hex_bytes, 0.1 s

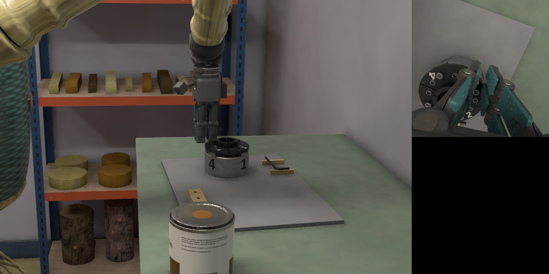R 7 420 1436, 1 100 0, -21 0 98, 12. Base. Camera 517, 0 29 96, 100 -2 0

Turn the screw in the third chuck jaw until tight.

7F98087FF7FE7FE82DEF7800800800
